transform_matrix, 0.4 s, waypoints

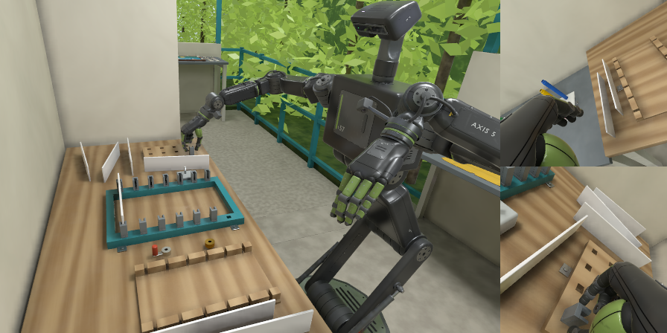R 484 -513 893, 0 -1 -100, 100 1 0, 16, tips 15 25 125, 15 69 126, 6 43 74, -10 40 66, -21 39 60. L 349 338 1107, 0 0 -100, -97 -25 0, 96, tips 15 12 123, 21 -106 124, 4 -106 125, -13 -107 122, -28 -104 102. Base. Camera 768 747 1434, -37 -82 -43, -92 38 7
right matrix: -0.007 1.000 0.003 0.484 1.000 0.008 -0.006 -0.513 -0.006 0.003 -1.000 0.893; gripper: 0.016; thumb: 0.015 0.025 0.125; index: 0.015 0.069 0.126; middle: 0.006 0.043 0.074; ring: -0.010 0.040 0.066; little: -0.021 0.039 0.060
left matrix: 0.250 -0.968 -0.002 0.349 -0.968 -0.250 0.000 0.338 -0.001 0.002 -1.000 1.107; gripper: 0.096; thumb: 0.015 0.012 0.123; index: 0.021 -0.106 0.124; middle: 0.004 -0.106 0.125; ring: -0.013 -0.107 0.122; little: -0.028 -0.104 0.102
base: 0.000 0.000 0.000

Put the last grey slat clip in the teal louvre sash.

right matrix: -0.007 1.000 0.002 0.483 1.000 0.007 -0.007 -0.513 -0.007 0.002 -1.000 0.893; gripper: 0.005; thumb: 0.015 0.032 0.125; index: 0.015 0.060 0.126; little: -0.021 0.039 0.059
left matrix: 0.250 -0.968 -0.003 0.348 -0.968 -0.250 0.000 0.338 -0.001 0.003 -1.000 1.106
